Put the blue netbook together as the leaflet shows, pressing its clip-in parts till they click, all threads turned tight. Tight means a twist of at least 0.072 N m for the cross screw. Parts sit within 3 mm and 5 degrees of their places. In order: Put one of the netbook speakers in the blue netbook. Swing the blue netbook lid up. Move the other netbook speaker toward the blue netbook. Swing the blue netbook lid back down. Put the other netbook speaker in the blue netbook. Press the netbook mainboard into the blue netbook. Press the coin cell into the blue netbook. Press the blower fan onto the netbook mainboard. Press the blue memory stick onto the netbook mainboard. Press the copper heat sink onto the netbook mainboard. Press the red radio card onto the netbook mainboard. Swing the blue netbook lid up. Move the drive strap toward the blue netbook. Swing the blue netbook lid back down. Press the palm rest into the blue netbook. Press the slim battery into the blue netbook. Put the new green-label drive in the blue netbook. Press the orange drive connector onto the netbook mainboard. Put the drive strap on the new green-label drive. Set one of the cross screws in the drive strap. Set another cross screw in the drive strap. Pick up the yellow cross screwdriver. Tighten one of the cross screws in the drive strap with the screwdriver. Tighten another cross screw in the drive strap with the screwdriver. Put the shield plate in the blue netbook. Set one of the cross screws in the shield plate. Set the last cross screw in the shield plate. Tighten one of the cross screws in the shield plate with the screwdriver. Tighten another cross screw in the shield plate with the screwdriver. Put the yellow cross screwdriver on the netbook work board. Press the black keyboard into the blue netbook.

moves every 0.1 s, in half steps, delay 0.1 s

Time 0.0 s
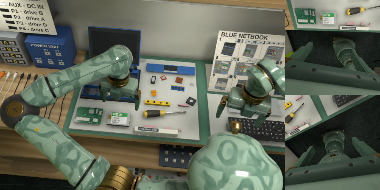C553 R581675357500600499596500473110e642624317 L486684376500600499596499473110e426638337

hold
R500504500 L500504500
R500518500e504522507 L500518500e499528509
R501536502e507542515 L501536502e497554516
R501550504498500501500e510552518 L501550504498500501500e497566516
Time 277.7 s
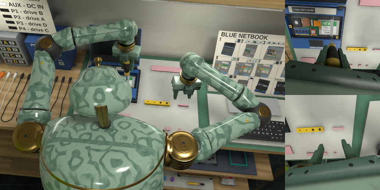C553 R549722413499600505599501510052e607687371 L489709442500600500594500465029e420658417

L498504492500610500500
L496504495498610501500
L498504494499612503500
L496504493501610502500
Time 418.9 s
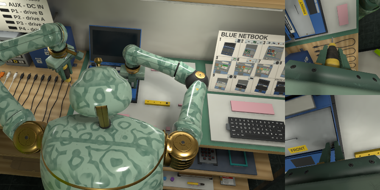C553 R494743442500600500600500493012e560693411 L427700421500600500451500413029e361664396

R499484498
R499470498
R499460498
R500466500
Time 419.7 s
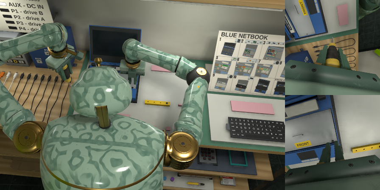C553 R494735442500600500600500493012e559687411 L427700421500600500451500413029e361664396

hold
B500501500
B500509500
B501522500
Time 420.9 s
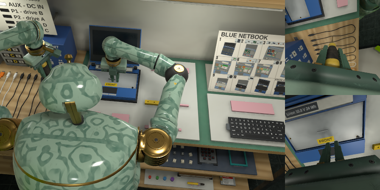C553 R473735445500600500600500493012e539687414 L406700424500600500451500413029e341664398

hold
R511496495500494500510
R528492489500484500500
R557492476500466500500
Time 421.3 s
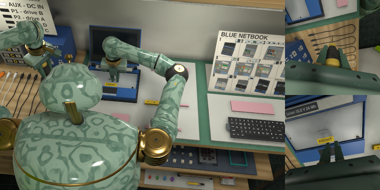C553 R475735444500600500600500496022e541687413 L406700424500600500451500413029e341664398

R585492465500446500500
R608496456500434500500
R617498453499430498500e601530439
R619500451499428498500e596534430
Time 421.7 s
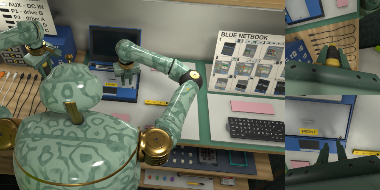C553 R490734438499600500596501529022e555689407 L406700424501600500451500413029e341664398

R617500451499426498500e591530422
R619500451499426498500e586524413
R617500451499428496500e576522409
R604508457499436496500
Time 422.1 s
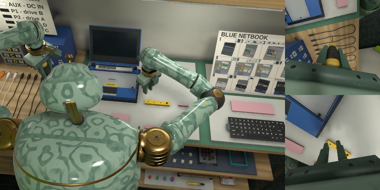C553 R515734428499600501567500574022e575696390 L406700424500600500451500413029e341664398

R585514465499448498500
R554518479499468498500
R526518490499484498500
hold
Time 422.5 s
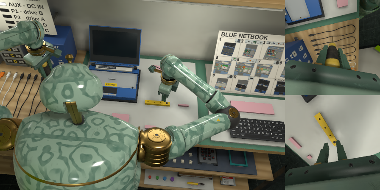C553 R533737421500600501534500594022e586701374 L407700423500600500451500413029e341664398

hold
R501500497
hold
R502502499
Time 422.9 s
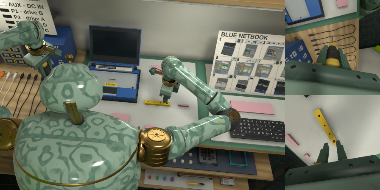C553 R534738421500600500533500594022e586701374 L406700424500600500451500413029e341664398

R504508501
R508518500
R512530498
R514536498
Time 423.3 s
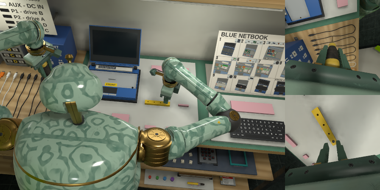C553 R535741421500600500533500594022e586703372 L406700424500600500451500413029e341664398

R510528499
R504516499
R500506500
hold
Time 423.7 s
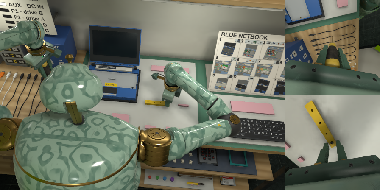C553 R537746421500600500533500594022e587705370 L407700424500600500451500413029e341664398

hold
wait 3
R499498498500500500478
hold
hold
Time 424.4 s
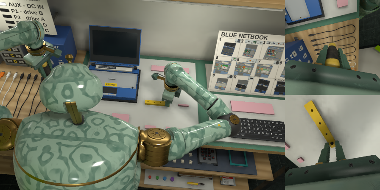C553 R537746421500600500533500594008e587705370 L406700424500600500451500413029e341664398

R502500499
R502494499
R500484500
R496470499
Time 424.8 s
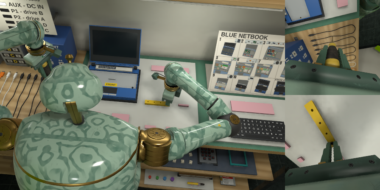C553 R537745421500600500533500594008e587705370 L406700424500600500451500413029e341664398

R488454502
R466454511500498500500
R434466525500494500500
R408482533500492500500
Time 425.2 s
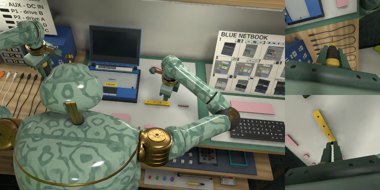C553 R530736423500600500531500595008e583700379 L407700423500600500451500413029e341664398

R389492539500492500500e428502598
R380498544500492500500e413506598
R376500545501490502500e403504593
R375500543503490501500e400502581
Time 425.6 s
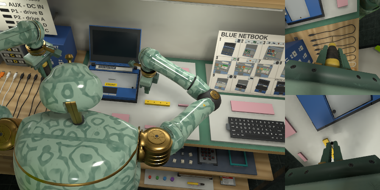C553 R505735433501600499525501597008e566700399 L406700424500600500451500413029e341664398

R377500542503490501500e394504571
R377498542503490501500e387504560
R376498545501490502500e382504551
R376500545501490502500e376504541
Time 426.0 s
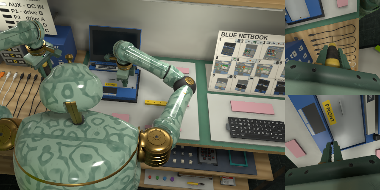C553 R479735442501600499518501598008e542700413 L406700424500600500451500413029e341664398

R378502544503490501500e375506528
R377500542503490503500e369504518
R375500543503492503500e361502505
R387506541503492501500e366502493
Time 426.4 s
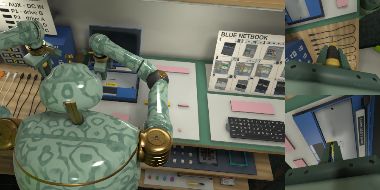C553 R457735450501600499512501599008e521699417 L406700424500600500451500413029e341664398

R406516534503492501500e384506484
R436522522
R468522512
R491518505503498501500
